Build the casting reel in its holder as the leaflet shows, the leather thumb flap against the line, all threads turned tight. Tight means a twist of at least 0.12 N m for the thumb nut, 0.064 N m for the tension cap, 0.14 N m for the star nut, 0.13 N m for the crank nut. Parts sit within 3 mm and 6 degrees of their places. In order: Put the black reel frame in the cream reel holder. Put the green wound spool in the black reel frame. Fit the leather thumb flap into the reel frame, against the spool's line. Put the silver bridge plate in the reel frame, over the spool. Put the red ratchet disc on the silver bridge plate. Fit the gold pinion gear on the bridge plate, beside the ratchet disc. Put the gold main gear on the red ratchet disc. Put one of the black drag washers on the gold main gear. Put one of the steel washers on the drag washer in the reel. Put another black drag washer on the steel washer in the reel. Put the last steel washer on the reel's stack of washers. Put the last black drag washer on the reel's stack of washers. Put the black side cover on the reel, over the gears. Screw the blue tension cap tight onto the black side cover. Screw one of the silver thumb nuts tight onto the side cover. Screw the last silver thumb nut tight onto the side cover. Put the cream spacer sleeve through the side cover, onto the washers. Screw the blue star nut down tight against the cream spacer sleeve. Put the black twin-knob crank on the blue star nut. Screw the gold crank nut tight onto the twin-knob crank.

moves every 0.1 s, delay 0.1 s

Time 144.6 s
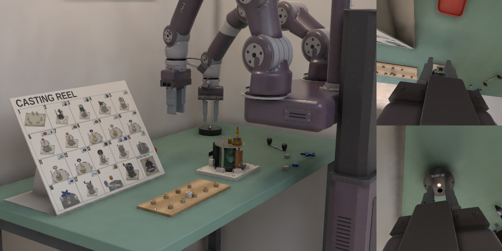C512 R522613795500600500600500492030e556507759 L492585686500600500557500582032e522472657

hold
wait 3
R500503498500503500500
R500507498501506501500
R500511499501505501500
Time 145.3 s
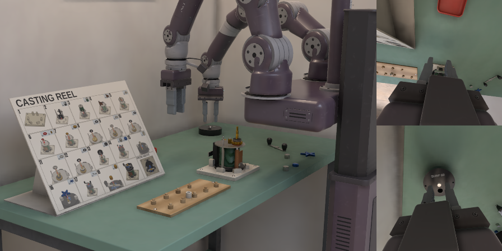C512 R522614795500600500599500490030e556507759 L492585686500600500557500582032e522472657

R501512499500503500500
R501510499
R500506499
R500503499
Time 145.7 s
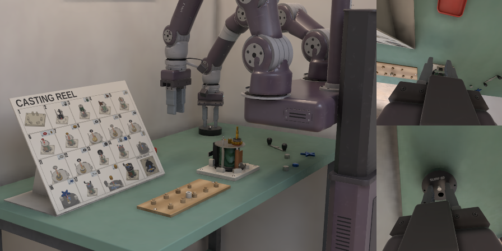C512 R522619795500600500599500486030e555511760 L492585687500600500557500582032e522472657

hold
R501499499500500500478
hold
hold
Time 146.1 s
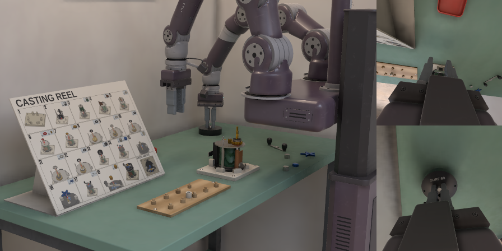C512 R522619794500600500599500486011e555511760 L492585686500600500557500582032e522472657

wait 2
R501499499501500500497
R501499499501500500497
R500499499500500500497
R500499499500500500497
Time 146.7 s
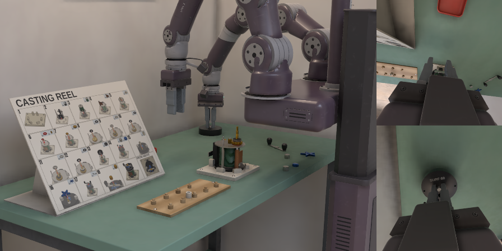C512 R522619794500600501599500486011e555511760 L492585686500600500557500582032e522472657

R500498499500500500497
R501494499500500500497
R502487500500500500497
R509478500500500500497
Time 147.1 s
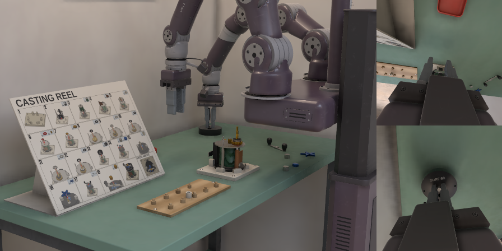C512 R522619794500600500599500486011e555511760 L492585687500600500557500582032e522472657

R518471499500500500497
R531467499500500500497
R541466500500500500497
R544468500500500500497
